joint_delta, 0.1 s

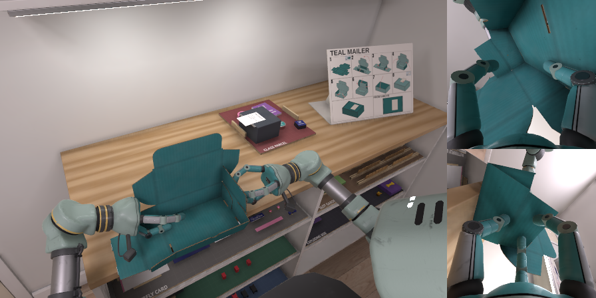R joints 31 36 -19 83 -79 92 78, 506 -150 83, 3 100 0, 0 0 100, 45, tips 0 -31 147, 26 15 147, -26 15 147. L joints 44 18 -21 78 -117 105 88, 548 36 58, -6 -94 -34, -4 35 -94, 84, tips 0 49 146, 44 -25 146, -44 -25 146. Torso joints 256. Base. Camera 67 169 650, 68 -40 -62, -49 -87 3

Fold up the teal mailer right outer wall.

R517514483522474488537500t500501500i500500500m500500500 L495498500496500498497509t500515500i500500500m502501500 B500500500
